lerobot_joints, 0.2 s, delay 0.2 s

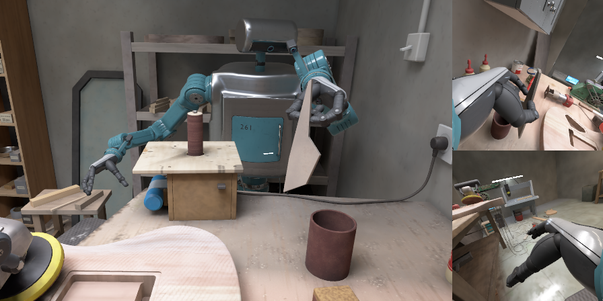R joints -23 33 41 114 73 -33 36, 439 -491 793, 65 52 -56, 66 -74 8, 96, tips 15 -12 123, 21 106 124, 4 106 125. L joints 95 1 -36 58 11 -67 101, 814 61 1118, 64 -59 -49, -69 -73 -2, 9, tips 18 -30 107, 18 -62 108, 7 -45 62. Torso joints 181. Camera 1365 -36 1247, -95 -7 -32, -8 100 2
{"right_j1.pos": -23.2, "right_j2.pos": 32.7, "right_j3.pos": 41.1, "right_j4.pos": 113.6, "right_j5.pos": 72.5, "right_j6.pos": -32.9, "right_j7.pos": 36.3, "right_grip.pos": 100, "right_thumb_x.pos": 15.0, "right_thumb_y.pos": -12.0, "right_thumb_z.pos": 123.1, "right_index_x.pos": 21.2, "right_index_y.pos": 105.6, "right_index_z.pos": 124.3, "right_middle_x.pos": 4.0, "right_middle_y.pos": 106.3, "right_middle_z.pos": 125.3, "left_j1.pos": 94.7, "left_j2.pos": 1.5, "left_j3.pos": -35.9, "left_j4.pos": 58.2, "left_j5.pos": 11.2, "left_j6.pos": -66.9, "left_j7.pos": 100.7, "left_grip.pos": 9, "left_thumb_x.pos": 18.1, "left_thumb_y.pos": -29.6, "left_thumb_z.pos": 106.9, "left_index_x.pos": 18.2, "left_index_y.pos": -62.1, "left_index_z.pos": 108.4, "left_middle_x.pos": 6.7, "left_middle_y.pos": -44.8, "left_middle_z.pos": 62.3, "t1.pos": 181.3}

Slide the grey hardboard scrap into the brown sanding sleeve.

{"right_j1.pos": -23.2, "right_j2.pos": 32.7, "right_j3.pos": 41.1, "right_j4.pos": 113.6, "right_j5.pos": 72.5, "right_j6.pos": -32.9, "right_j7.pos": 36.3, "right_grip.pos": 100, "right_thumb_x.pos": 15.0, "right_thumb_y.pos": -12.0, "right_thumb_z.pos": 123.1, "right_index_x.pos": 21.2, "right_index_y.pos": 105.6, "right_index_z.pos": 124.3, "right_middle_x.pos": 4.0, "right_middle_y.pos": 106.3, "right_middle_z.pos": 125.3, "left_j1.pos": 97.0, "left_j2.pos": 4.1, "left_j3.pos": -37.1, "left_j4.pos": 51.0, "left_j5.pos": 12.2, "left_j6.pos": -60.4, "left_j7.pos": 98.6, "left_grip.pos": 0, "left_thumb_x.pos": 17.7, "left_thumb_y.pos": -34.8, "left_thumb_z.pos": 103.4, "left_index_x.pos": 19.6, "left_index_y.pos": -52.8, "left_index_z.pos": 103.2, "left_middle_x.pos": 6.7, "left_middle_y.pos": -44.9, "left_middle_z.pos": 62.2, "t1.pos": 181.1}
